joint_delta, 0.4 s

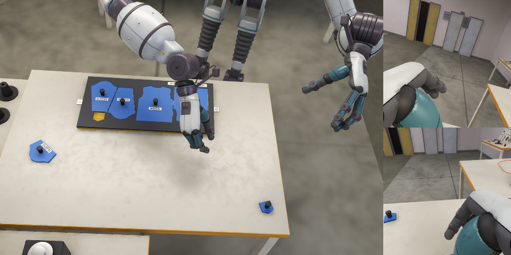R joints 89 22 -95 90 37 -41 98, 756 183 94, -3 53 -84, 100 6 0, 17, tips 21 32 153, 23 84 155, 9 54 93. L joints 20 39 22 125 39 -72 66, 650 457 316, 57 -48 -67, -71 -70 -10, 119, tips 21 13 152, 30 -130 154, 6 -130 154. Torso joints 523. Camera 1408 330 1089, -56 -18 -81, -39 92 7

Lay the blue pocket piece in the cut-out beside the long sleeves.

R476366533386429402602499t500500500i500499500m500500500 L499499501500501501499500
